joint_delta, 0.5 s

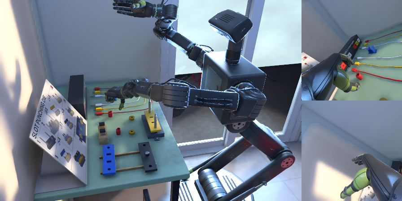R joints 116 53 -61 123 -144 89 -24, 469 -207 564, 85 50 17, 51 -86 2, 96, tips 15 -12 123, 21 106 124, 4 106 125, -13 107 122, -28 104 102. L joints 106 5 -115 84 60 -23 62, 545 -163 89, 19 -25 -95, -63 71 -31, 61, tips 15 -9 125, 24 -85 126, 6 -84 125, -10 -40 66, -21 -39 60. Torso joints 305. Camera 608 1001 815, -18 -83 -52, -98 21 0

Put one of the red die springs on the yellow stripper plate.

R501499500499501500499500 L451458484374719591208499t500500500i500500500m500500500r500500500l500500500
